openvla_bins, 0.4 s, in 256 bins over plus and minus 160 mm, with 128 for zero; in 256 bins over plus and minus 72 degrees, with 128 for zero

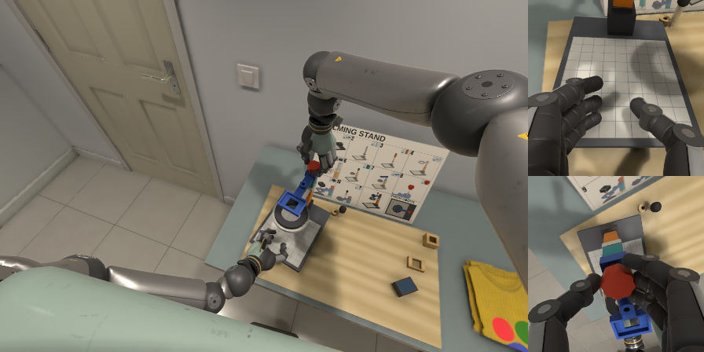R 151 -35 752, 6 61 79, 73 51 -45, 33, tips 0 -25 145, 23 16 145, 0 26 147, -23 19 146. L 42 225 851, 48 -21 85, 81 47 -34, 30, tips 0 25 144, 23 -23 147, 0 -23 147, -23 -23 146. Base. Camera 1634, 0 -60 -80

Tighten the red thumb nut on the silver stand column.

129 128 129 130 177 196 38 128 128 128 128 128 128 128 128 128 128 128 128 128 128 128 128 128 128 61 128 128 128 128 128 128 128 128 128 128 128 128 128 128 128
